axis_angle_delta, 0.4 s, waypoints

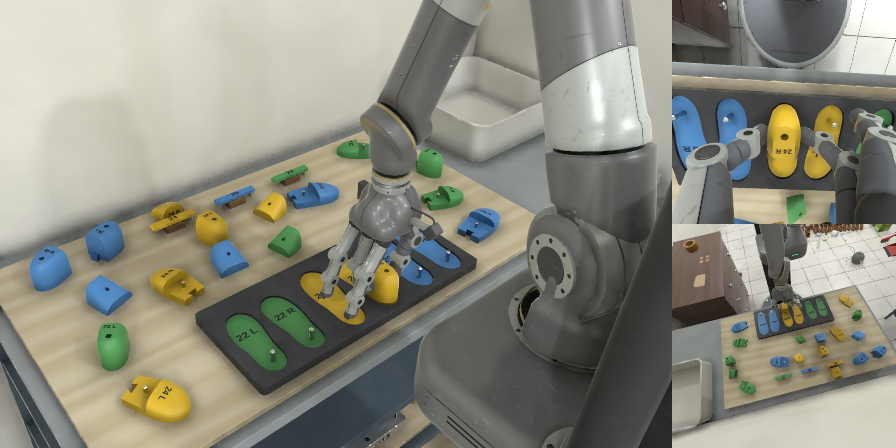R 407 -41 70, -1 1 -100, 0 100 1, 37, tips 0 -31 175, 30 95 177, 0 29 177, -30 94 176. Base. Camera -168 576 781, 60 -54 -59, -64 -76 3

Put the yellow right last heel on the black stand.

position: 0.0 0.0 -0.6; rotation: -0.10 -0.84 -0.54 0.1; gripper: 2.2; thumb: 0.0 2.7 -1.0; index: 0.0 0.0 0.0; middle: 0.0 -4.2 -1.9; ring: 0.0 0.0 0.0
base: 0.0 0.0 0.0
